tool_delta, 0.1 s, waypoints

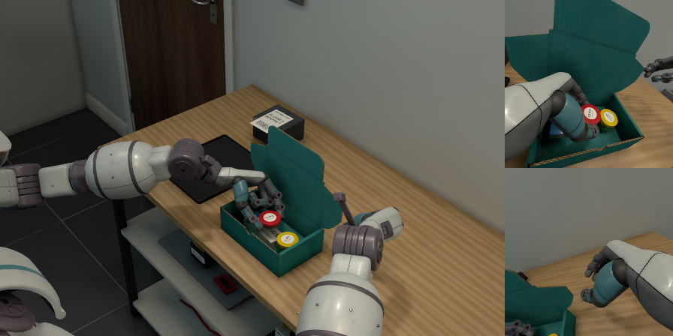R 246 980 1101, -26 64 72, 94 0 33, 29, tips 21 33 153, 30 83 154, 6 83 155. L 40 1081 1234, 47 66 -58, -77 -1 -63, 30, tips 22 -24 153, 22 -92 155, 9 -55 78. Base. Camera 1153, 0 60 80, 100 0 0

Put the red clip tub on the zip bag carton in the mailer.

R500499500499500500501t499499500i500500500m500500500 L488499518500500500485t501490499i501509499m500500500 B500500500
